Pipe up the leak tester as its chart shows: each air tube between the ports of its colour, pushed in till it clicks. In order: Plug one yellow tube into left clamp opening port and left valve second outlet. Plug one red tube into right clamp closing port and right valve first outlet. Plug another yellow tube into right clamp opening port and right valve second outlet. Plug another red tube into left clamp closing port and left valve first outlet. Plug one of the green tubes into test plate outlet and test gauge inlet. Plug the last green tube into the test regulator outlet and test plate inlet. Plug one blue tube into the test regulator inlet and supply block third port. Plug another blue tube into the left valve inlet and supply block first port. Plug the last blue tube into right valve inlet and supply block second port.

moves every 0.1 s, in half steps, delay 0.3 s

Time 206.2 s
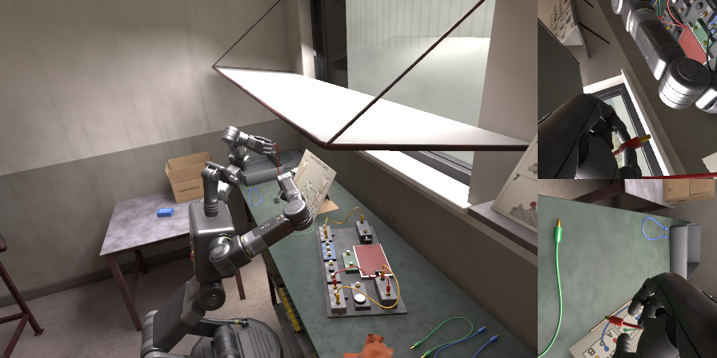C525 R505717631553581526434521572014t517527607i517567608m506544574r490540566l478539559e508674527 L491640620582544537459500591001t519466606i518444609m506455563r490457556l478458551e439670678

R489506488532480490500
R500518500539480489500e521550454
R510522508540480488500
R514520509536484486500
R514512509530488486500
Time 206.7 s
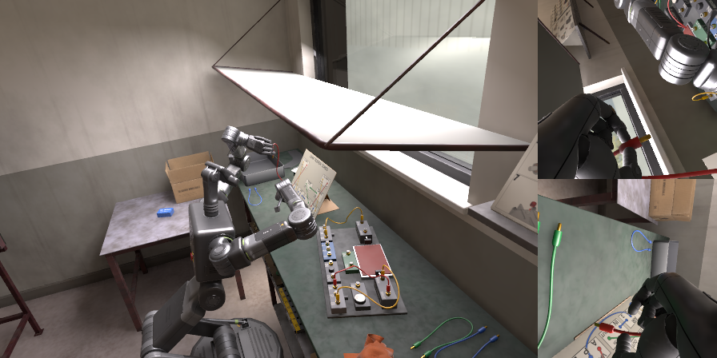C525 R502717630552569550425509566014t517527607i517567608m506544574r490540566l478539559e512680515 L491640619582544537459500591001t519466606i518444609m506455563r490457556l478458551e439670678

R512508508526490487500
R511508506519494491500
R510510505512496495500
hold
hold
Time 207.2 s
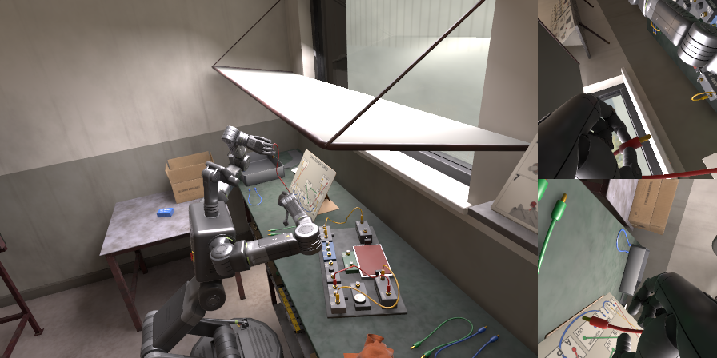C525 R506721633552548571419502559014t517527607i517567608m506544574r490540566l478539559e515692510 L491640619582544537459500591001t519466606i518444609m506455563r490457556l478458551e439670678

hold
hold
hold
hold
hold
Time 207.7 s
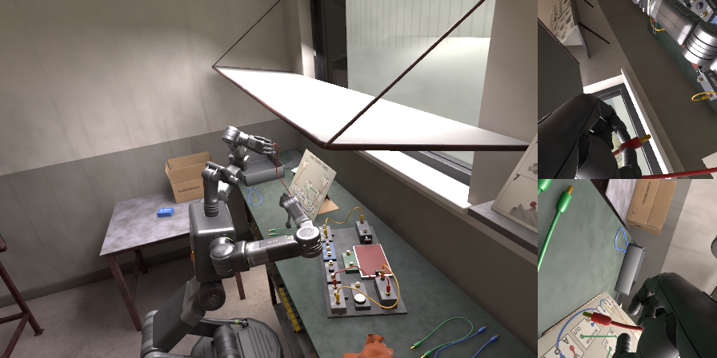C525 R507721634552546572419501558014t517527607i517567608m506544574r490540566l478539559e515694510 L491640620582544537459500591001t519466606i518444609m506455563r490457556l478458551e439670678

hold
hold
hold
hold
hold
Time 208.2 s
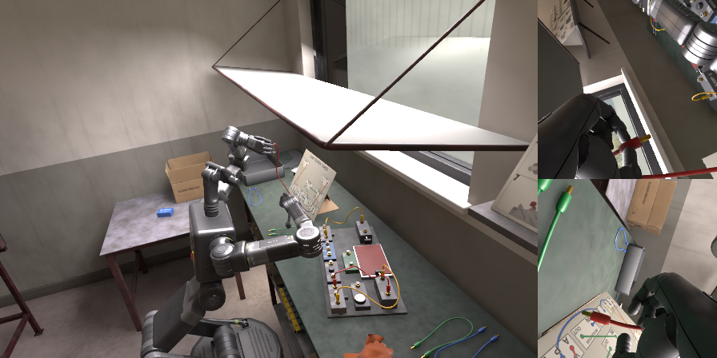C525 R507721634552546572419501558014t517527607i517567608m506544574r490540566l478539559e515693510 L491640620582544537459500591001t519466606i518444609m506455563r490457556l478458551e439670678

hold
hold
R496512498
R496528501500500497500
R499540511500500494500
R506538522502500493500
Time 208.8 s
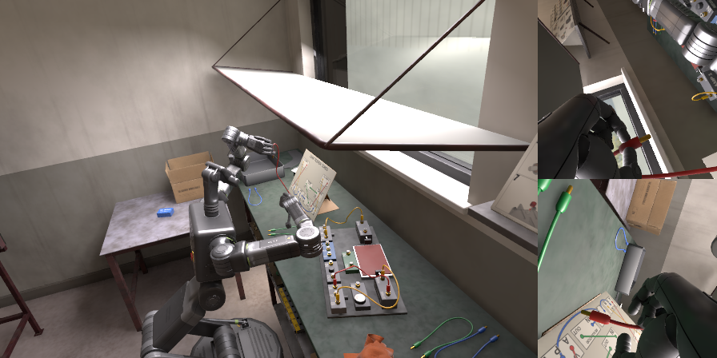C525 R507721634552546572419501558014t517527607i517567608m506544574r490540566l478539559e515694510 L491640620582544537459500591001t519466606i518444609m506455563r490457556l478458551e439670678

R513528529
R516514529
R517504525
R512498519t500503500i500497500
R509498510t500505500i500495500
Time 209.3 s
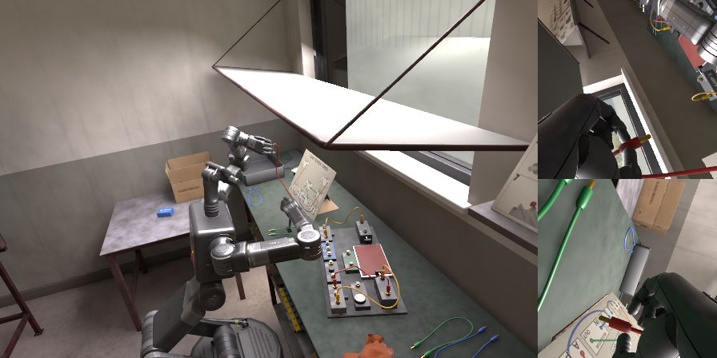C525 R508730639553544572419504558014t517527607i517567608m506544574r490540566l478539559e515699515 L491640620582544537459500591001t519466606i518444609m506455563r490457556l478458551e439670678

R504496504i501495500
R501498501i501495500
R500498500i501495500
R500498500t500502500i500495500
R500498500t500503500i500495500
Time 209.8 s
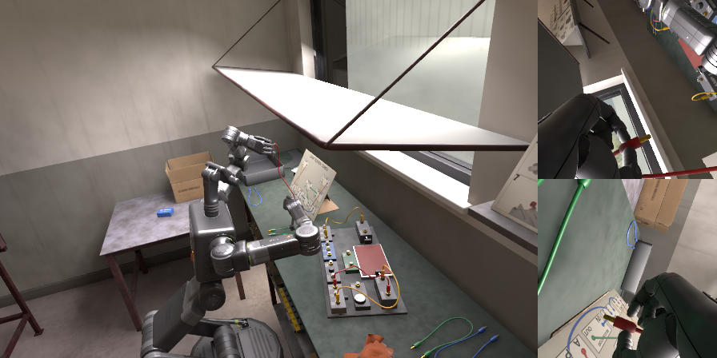C525 R511730643553544572419504558007t517531607i518562608m506544574r490540566l478539559e514698518 L491640620582544537459500591001t519466606i518444609m506455563r490457556l478458551e440670678

Rt500504500i500495500
R500498500t501503498i501495498
Rt502513493i503487492m500500497r500500498l501500498
Rt503521487i504481486r500500497
R499498499t503522486i505479485m500500497r500500497l501501497
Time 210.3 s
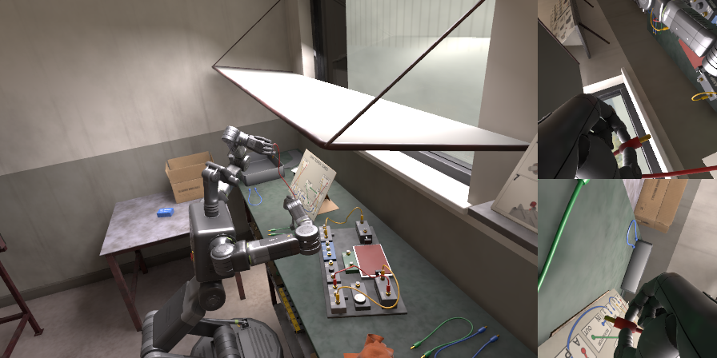C525 R511730643553544572419504558002t517533607i518557609m506544574r490540566l478539559e514698519 L491640619582544537459500591001t519466606i518444609m506455563r490457556l478458551e440670678

Ri505479484m500500497r500500497
Rt503519488i504482487m500500497r500500497l501500498
Rt502515492i503485491m500500497r500500497l500500498
Rt501511494i502488493m500500497r500500497l500500498
R505494493499502499500m500500497l500500498 L503504497501502501500
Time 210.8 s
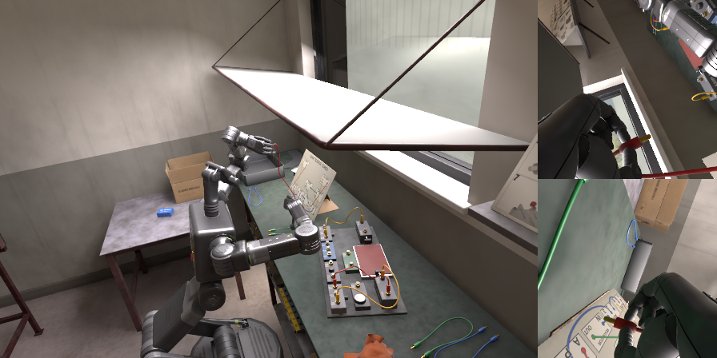C525 R512730644553544572419504558001t517534607i519556609m507544570r490540562l479540556e514697519 L491640620582544537459500591001t519466606i518444609m506455563r490457556l478458551e440670678

R516486485496504498500m500500497r500501497l500501498 L512516495503504503500
R532478476494508500500 L522534491504508507500
R548470467492512500500i494490494m500501498l500501498e500462476 L532550490507510510500
R563464456489516499500i494491494m500501498r499501499l500501499e499456472 L542566489509516513500
R579456447485520498500 L550578487510524518500
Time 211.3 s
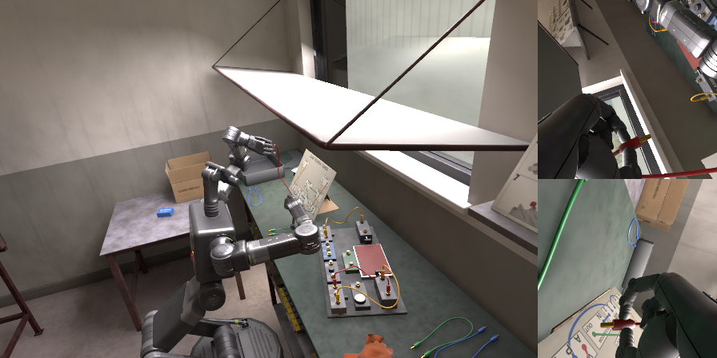C525 R514729642555545570420505559000t515534607i526554609m507544565r490540558l479540552e514695517 L492642619582545536460499592001t519466606i518444609m506455563r490457556l478458551e441672678

R591452439480524502500 L557592486510530520500
R600446434477526505500i503488492r500502499 L564600485509536522500
R602448431480524508500 L567602485506538522500
R604450430482520510500 L569602486503540521500
R607456427485516513500t501512494i503486491e498492486 L569604486499540520500
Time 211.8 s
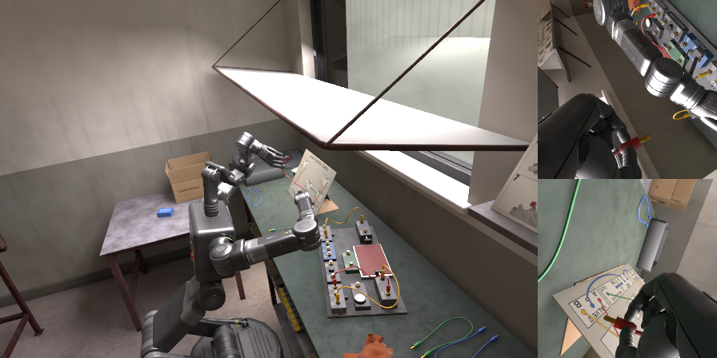C525 R533720630565553554430513571001t516534607i518556609m507545563r490542556l478542551e514685510 L505662616581554525479487597001t519466606i518444609m506455563r490457556l478458551e446686679

R607460425491512517500t501514493i503485490e500502492 L569604484495540515500
R609468420498510515500e503512492 L570604482491538514500
R607484419505506517500e506526497 L572600478487534509500
R608494413511504515500 L573600474487530506500
R605504407516502512500 L574600471486524502500
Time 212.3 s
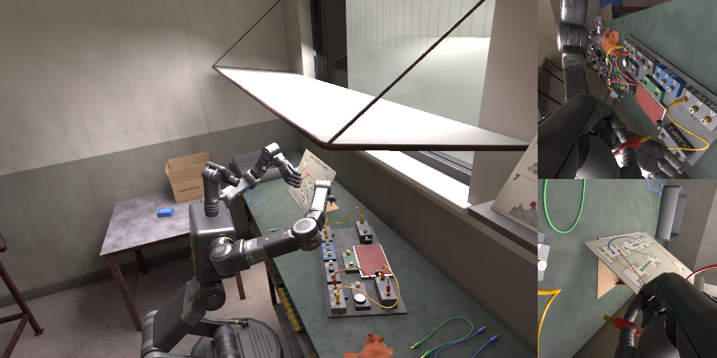C525 R560710611565566538439515578001t516534607i519556609m507545563r490543556l478542551e514684506 L522689612575567497516486598001t519466606i518444609m506455563r490457556l478458551e453704676

R591518412514500506500 L568594474487518501500
R575532422510500502500t500514492i502484489 L559588476490512501500e523544466
R547546444506500500500t501515491i503483488 L545576481
R526556466t501517491i503482487 L530566486
R508554485e501524499 L516550491
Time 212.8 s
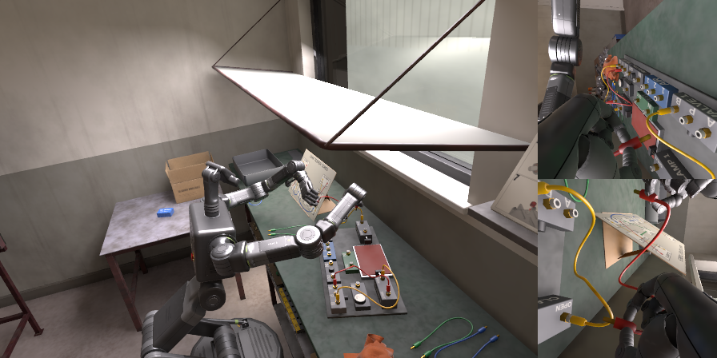C525 R585711590558569543440501580001t516534607i520556609m507545563r490543556l478542551e515693505 L540714605568568474537499593001t519466606i518444609m506455563r490457556l478458551e460719666

R500542494t500512494i503485490l500500499e500516500 L506538495
R499524499t500511495i503487491 L501522499
R497512500
L499500501
hold
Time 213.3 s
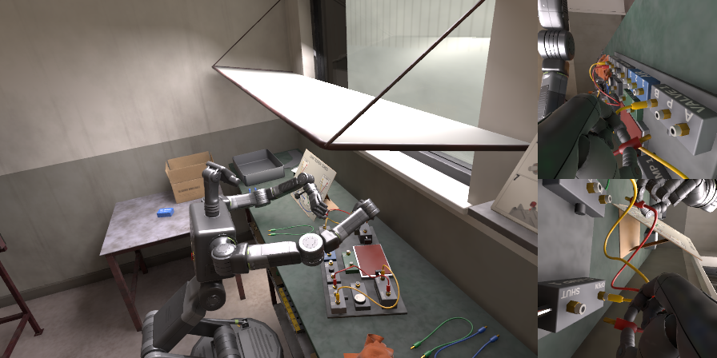C525 R591723584558568544440500580001t515534607i519556609m507545563r490543556l478542551e515698503 L546728602568568472538500592001t519466606i518444609m506455563r490457556l478458551e460724664

hold
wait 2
R496496501 L499496501
hold
R496496501
hold
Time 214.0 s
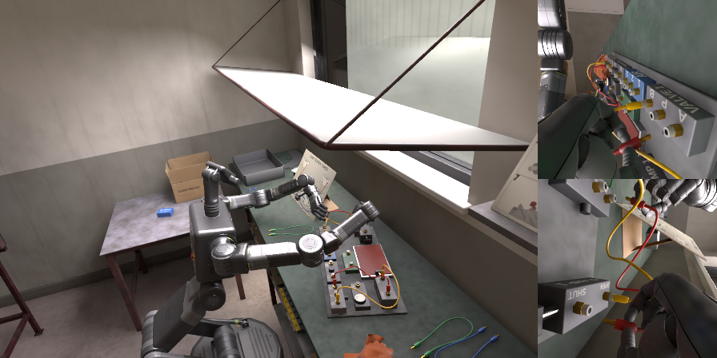C525 R591725584558568544440500580001t514534607i518556609m507545563r490543556l478542550e515699503 L546730603568568472538500592001t519466606i518444609m506455563r490457556l478458551e460725663

L497498500
hold
R494502500
R489512499
R485518498
R487520498
R493514498
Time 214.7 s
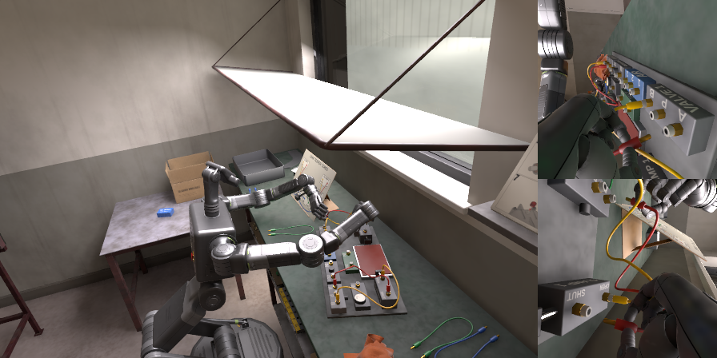C525 R590725585559568544440500580001t514534607i518556609m507545563r490543556l478542550e515700503 L546729603568568472538500592001t519466606i518444609m506455563r490457556l478458551e460725664

R496506498
hold
Lt501479487i505522483
hold
R497498500
R497502500
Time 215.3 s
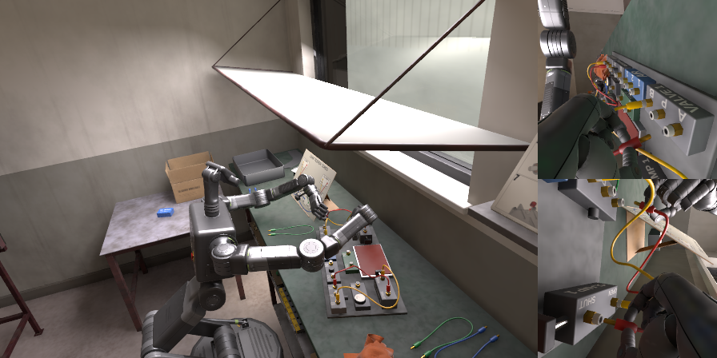C525 R589729584558568544440500580001t514534607i518556609m507545563r490543556l478542550e515702500 L546729603568568472538500592001t519466606i518444609m506455563r490457556l478458551e460725664

R499506501
R499508501
R497508500
R496506496
R495502491
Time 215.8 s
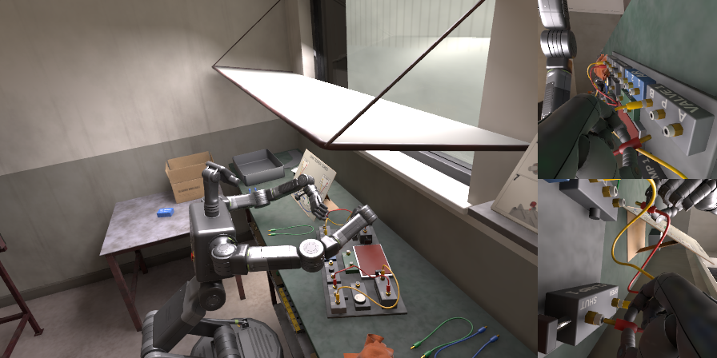C525 R589729584558568544440500580001t514534607i518556609m507545563r490543556l478542550e515702500 L546729603568568472538500592001t519466607i519445609m506455563r490457556l478458551e460725664

R492500488
R492500488t502513494i504484489l500500501
R494502487t502515492i504482486
R495504488t503517491i505480485
Rt507520488
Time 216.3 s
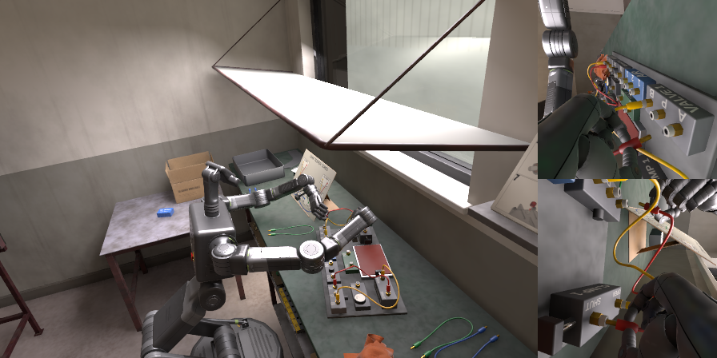C525 R588731584559568544440500580001t513535607i518556609m507545563r490543556l478542550e515703499 L546729603568568472538500592001t519466607i519445609m506455563r490457556l478458551e460725664

R498504491t508522486i505478483
Rt508523485i506477482
hold
hold
hold
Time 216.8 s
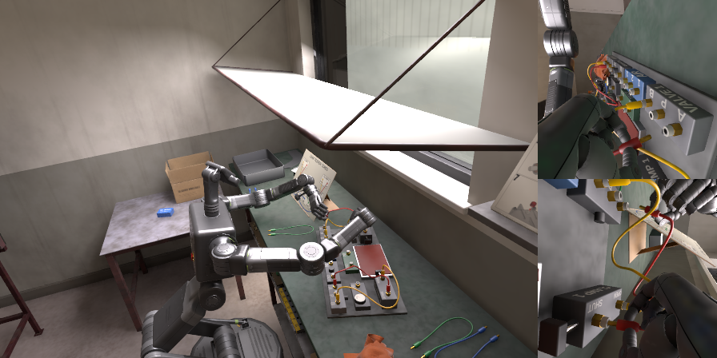C525 R587731583559568545440500580000t513535606i518556610m507545563r490543556l478542551e515704497 L546729603568568472538500592001t519466607i519445609m506455563r490457556l478458551e460725664

R498502491
R498502489
R498508489
R499518490
R499528490
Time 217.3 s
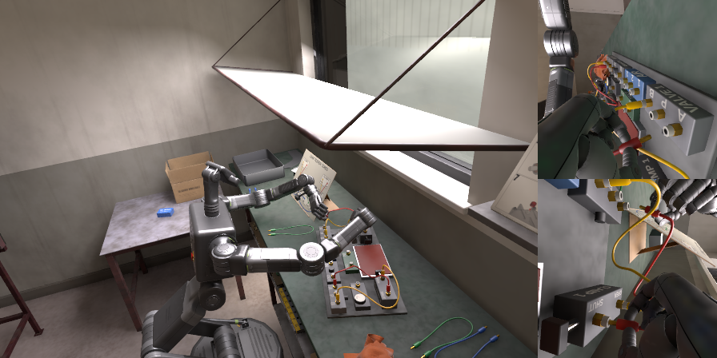C525 R587731582559568545440499580000t514536606i518557610m507545563r490543556l478542551e515704497 L546729603568568472538500592001t519466607i519445609m506455563r490457556l478458551e460725664

R501534489
R501536489
R501542489
R502538490
R503534492
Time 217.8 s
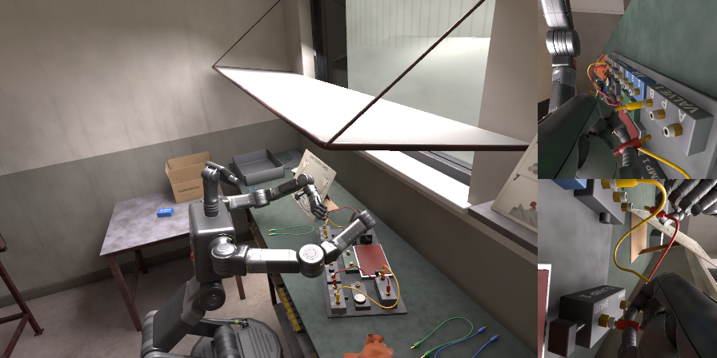C525 R587733582559567545440499580000t514536606i518557611m507545563r490543556l478542551e515705496 L546729603568568472538500592001t519466607i519445609m506455563r490457556l478458551e460724664

hold
R505526493
hold
L501498499
R503526492
